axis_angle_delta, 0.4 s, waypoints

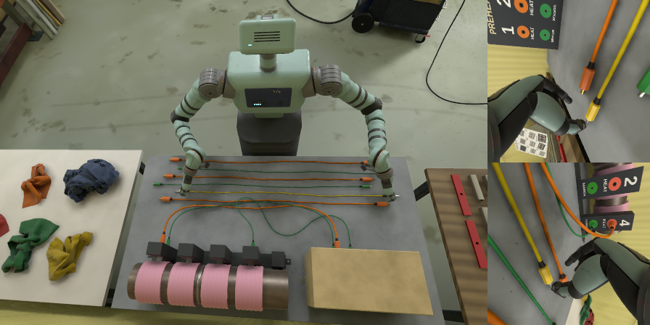R 395 -402 896, 1 -58 -82, 100 2 0, 21, tips 13 16 104, 13 63 105, 5 36 62. L 396 540 896, 0 58 -82, -100 0 0, 22, tips 13 -16 104, 13 -63 105, 5 -36 62. Base. Camera 827 26 2059, -44 -11 -89, -6 99 -9

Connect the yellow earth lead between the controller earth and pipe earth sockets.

right position: -0.3 0.1 0.2; rotation: -0.52 -0.84 -0.17 0.1; gripper: 2.1; thumb: 0.0 0.0 0.0; index: 0.1 -0.1 0.0; middle: 0.0 0.0 0.0
left position: -0.3 0.1 0.1; rotation: -0.68 -0.61 0.41 0.1; gripper: 2.1; thumb: 0.0 0.1 0.0; index: 0.0 0.1 0.0; middle: 0.0 0.0 0.0
